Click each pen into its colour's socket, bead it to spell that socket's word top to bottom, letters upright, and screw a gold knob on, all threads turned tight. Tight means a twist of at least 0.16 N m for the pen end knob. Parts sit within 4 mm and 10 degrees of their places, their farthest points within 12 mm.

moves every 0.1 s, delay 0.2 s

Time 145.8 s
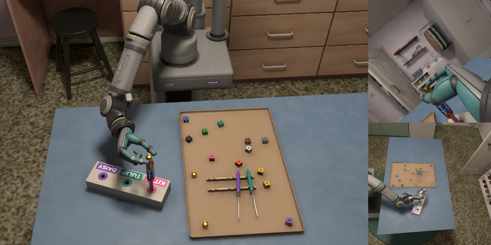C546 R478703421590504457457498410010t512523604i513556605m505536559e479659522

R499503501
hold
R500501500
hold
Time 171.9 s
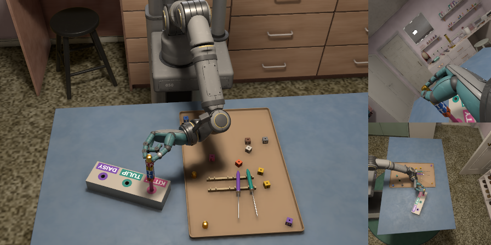C546 R479705422457505410410500543004t513528604i514551605m506537553e506664518

R493500502499460500500t499500500i501501500m500499501
R492500502500450500500t499499500i500501500
R491502502501446500500t500498500i500502500
R492505501502445500500t500498500
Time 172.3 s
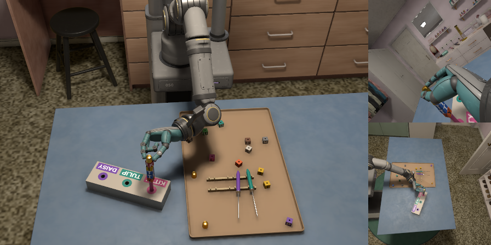C546 R478704422482503402402499518005t512527604i513553606m506537554e504658521

R492506500503445500500
R492506499503445500500t500498500i500501500m500500503
R492505498503444500500m500500504
R492505497502444500500t501498500i500501500m500500505
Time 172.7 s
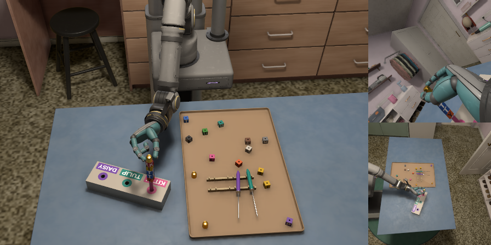C546 R478703422540503408408498460008t512525604i513555606m506536554e494650528

R492505496502442500500m499500504
R492505496502445501500m499500504
R494506497502454501500m500500502
R496506499502467501500m500500502
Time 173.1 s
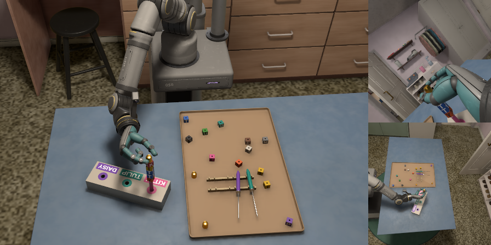C546 R478703421585504448448499415011t512523604i513556606m505536560e479656525

R499504500501481501500
hold
R500501500500497500500
hold
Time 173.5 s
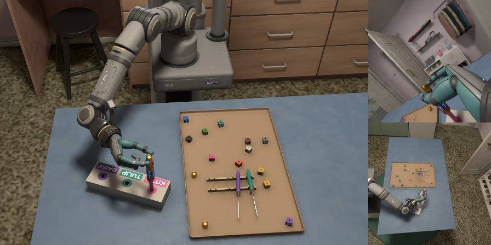C546 R477705422598505481481500402011t512523604i513556606m505536562e470671518

hold
Rt500501500i499497499
R500501500500501500500t500504501i500494500
R500501501500507500500t500504500i500498500
R501500502500516500500t500504500i500500499
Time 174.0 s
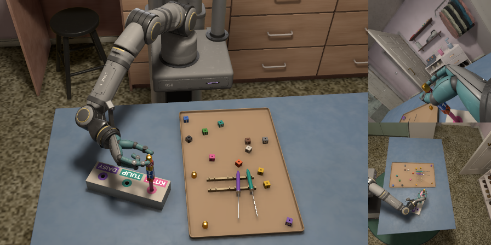C546 R477705422598505482482500402010t512523604i513555605m505536562e469672517

R503499504499530500500t501503499i501495499
R504499506499543500500t501506498i501491498m500500498
R505501508500551500500t501508497i502489497m500500497
R507502509501554500500i501491497
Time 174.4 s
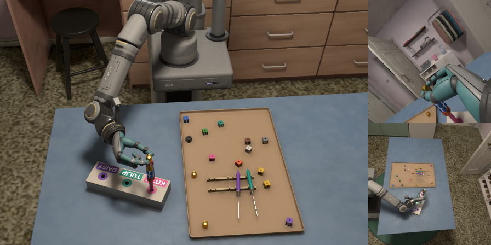C546 R477704421593504463463499407005t513527604i513553605m505536562e472666520

R508503508502555500500t502508497m500500497
R508503507502555500500
R508503505501555499500m500500497
R508503504501556499500t503507498i502491497
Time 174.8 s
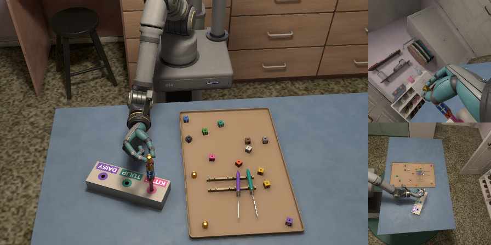C546 R478704422557504418418499443003t512528603i513552605m505536558e482652528

R509502503500557499500
R509502502501557499500m500500497
R509503501501554499500
R507503501501544499500
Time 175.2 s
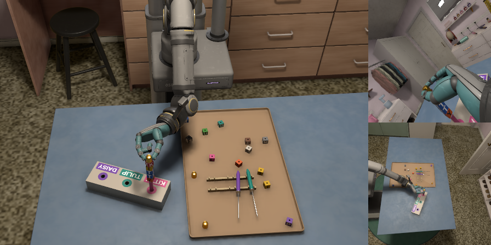C546 R478704422501503400400499499003t512528603i514552605m505536556e497652526

R505503501501530499500
R502503502501513499500i501491497m500501499
R499502502500496500500t501504499i500495498
R496501502499477500500t500501500i500499500m500500501
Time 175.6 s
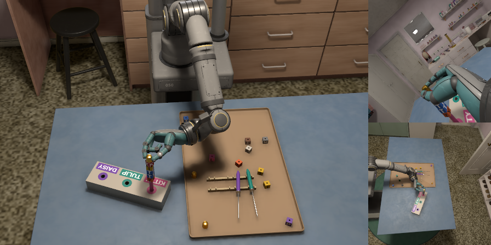C546 R479704422458505410409500542003t513528603i514551605m505536554e505663518

R493500502499461500500t499500500i500501500m500499501
R492500502500450500500t499499500i500501500
R491502502501445500500t500498500i500501500
R491505502502444500500
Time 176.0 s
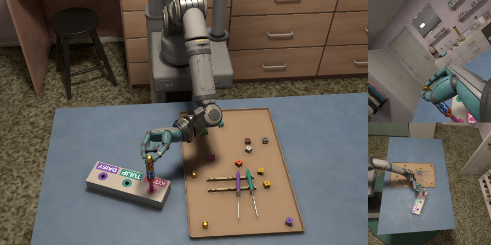C546 R479704422480503402402499519005t513527604i513553605m505536554e503659521

R492506501503444500500t500499500i500501500
R492506500503445500500t500498500i500502500m500500504
R492506499503445500500m500500505
R492505498502444500500m500500505
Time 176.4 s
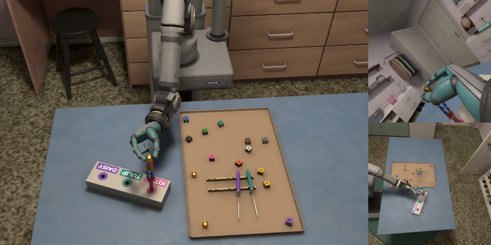C546 R478703422539503408408498461007t513525604i513554605m505536554e493650528

R492505496502442500500t500499501m500500504
R492506496502444501500t500502501i499497500m500501504
R493507497503453501500t500504501i499496500
R495507500503468501500i500495500
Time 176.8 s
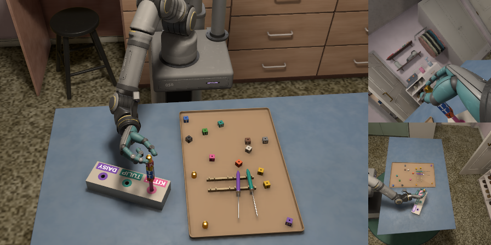C546 R478703421584503446446498416010t512524604i513556605m505536560e478656525

R498504502502488501500t501504499i501496499
R501502503500509500500t501508498i501492498m500500498
R502499504499530500500t500501500i500497500m500499500e520457520
R504499506499544500500t500501500e531447527
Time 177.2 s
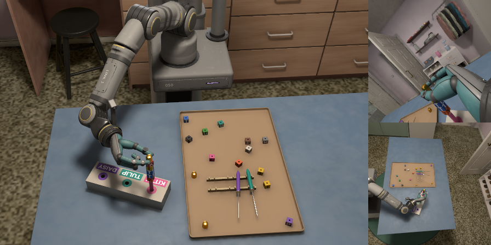C546 R477705422597505476476500403004t513528604i513553606m505537562e470669519

R506500508500552500500t501505499i501493498m500500499e539449528
R507503509501555500500t502508497i502492497m500500497
R507504508502555500500t502506498i501494498
R507504507502555499500t501504499i500496499m500500497
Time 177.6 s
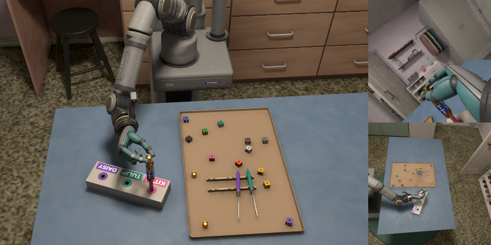C546 R477703421577503436436498423004t512528605i513552606m506536561e477656525

R507503505502556499500t501507498i501492497m500500497
R508503504501557499500t502510497i502489496
R509503503501558499500i502489496m500500497
R509504502501557499500
